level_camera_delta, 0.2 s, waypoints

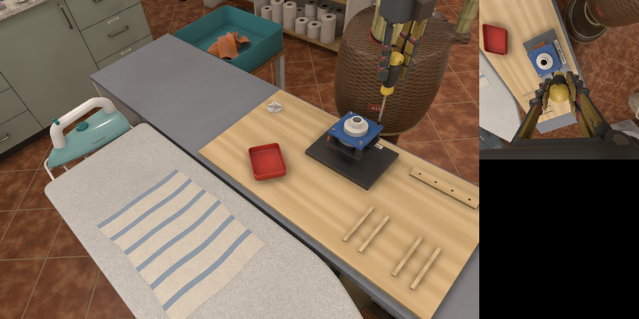R 276 458 631, 1 100 0, 92 -1 40, 31. Camera 747, -9 75 66, 99 12 0

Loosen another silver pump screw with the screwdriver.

R501500499500563500491
